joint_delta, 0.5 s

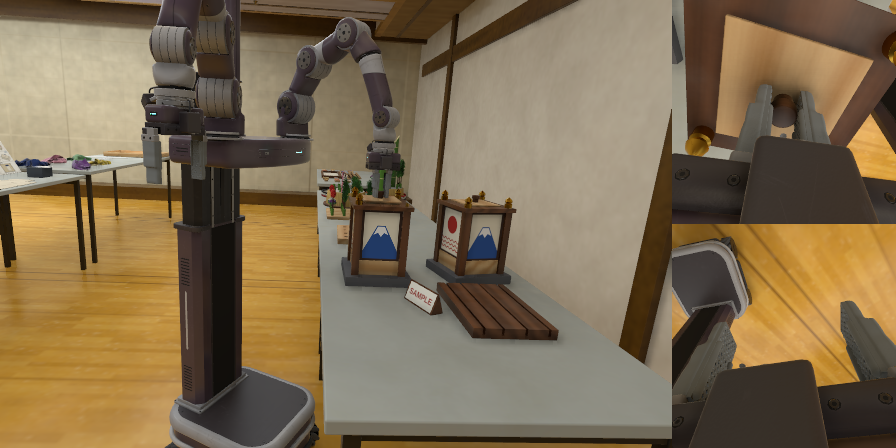R joints 60 26 4 117 0 33 -60, 239 -500 349, 0 0 -100, 0 -100 0, 94. L joints -11 28 25 104 0 23 -44, 416 119 267, 1 0 -100, -82 -58 0, 22. Torso joints 875. Base. Camera 846 -1058 443, -43 88 -22, 89 45 5

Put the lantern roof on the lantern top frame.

R499500500500500500501500 L500510504495500490500478
